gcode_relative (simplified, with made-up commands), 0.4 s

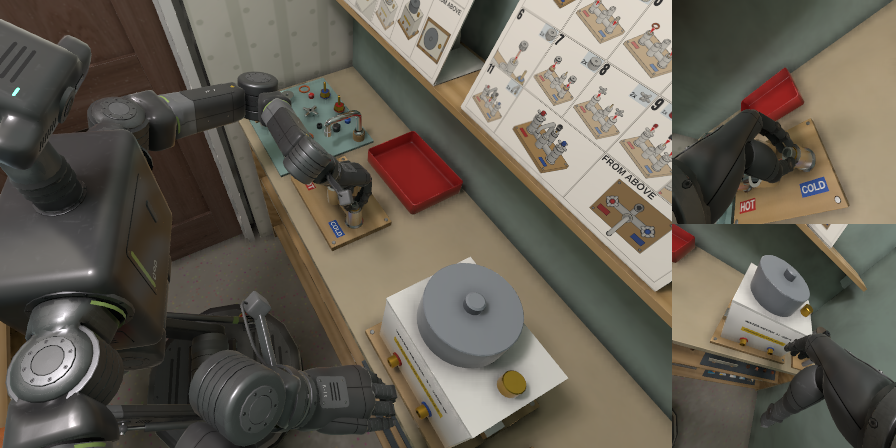R 363 -294 236, 0 0 -100, 100 0 0, 96, tips 15 -12 123, 21 106 124, 4 106 125, -13 107 122, -28 104 102. L 472 153 94, 0 0 -100, -91 -42 0, 13, tips 15 -32 124, 24 -60 126, 6 -59 126, -10 -43 56, -22 -42 51. Base. Camera 347 -406 834, 8 56 -82, 99 -17 -2

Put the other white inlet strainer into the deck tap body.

T1 G91 G1 X-0.4 Y0.2 Z0.2
T2 G91 G1 X2.3 Y0.3 Z-0.7 A0.0 B0.0 C0.0 S0.0
